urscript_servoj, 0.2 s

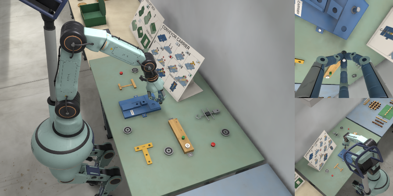R joints 9 -1 116 -2 41 -8, 420 -78 113, 24 -8 -97, 97 1 24, 4, tips 0 -10 146, 9 5 146, -9 5 146. Torso joints 176. Base. Camera 45 -961 1105, 23 66 -72, 94 -33 0
servoj([0.1585, -0.0209, 2.0194, -0.0277, 0.7078, -0.1371])
rq_move(247)
set_thumb([0.000, -0.010, 0.146])
set_index([0.009, 0.005, 0.146])
set_middle([-0.009, 0.005, 0.146])
set_torso([0.176])
set_base([0.000, 0.000, 0.0000])

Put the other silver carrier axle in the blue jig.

servoj([0.0877, 0.0660, 1.9462, 0.0072, 0.8710, -0.0931])
rq_move(255)
set_thumb([0.000, 0.001, 0.140])
set_index([-0.005, -0.003, 0.137])
set_middle([0.005, -0.003, 0.137])
